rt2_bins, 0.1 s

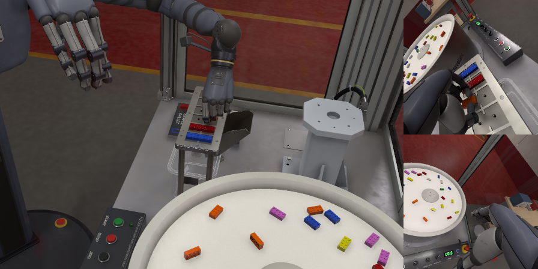R 610 -11 1379, 0 0 -100, 100 0 0, 96, tips 15 -12 123, 21 106 124, 4 106 125, -13 107 122, -28 104 102. L 455 426 981, -2 2 -100, -60 80 3, 4, tips 17 -33 106, 19 -60 108, 7 -45 62, -11 -44 56, -22 -42 51. Base. Camera 1146 -297 1721, -55 56 -62, 68 73 6

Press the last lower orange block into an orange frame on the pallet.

0 128 128 128 128 128 128 0 128 128 128 128 128 128 128 128 128 128 128 128 128 128 128 127 128 130 128 128 128 255 128 130 128 128 127 128 128 128 128 128 128 128 128 128 128 128 128 128
